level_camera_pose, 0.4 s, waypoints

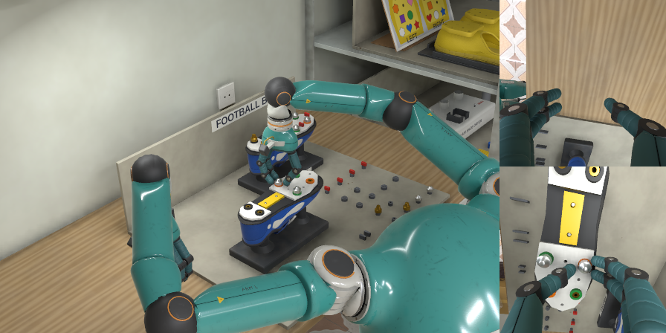R 28 905 1491, -3 100 2, -86 -4 51, 21, tips 0 -19 145, 12 20 147, -12 19 146. L -219 900 1138, 1 100 1, -82 0 58, 62, tips 0 40 145, 12 -39 146, -12 -39 147. Base. Camera 1076, -3 50 86, 100 5 0
R507726623497600502414496551021t500500500i500500500m500500500 L445725534501600501418500558062t500500500i500500500m500500500 B500500500

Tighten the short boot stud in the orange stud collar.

R507726623496600501402496517021i500498500m500499500 L445725534501600501418500558063
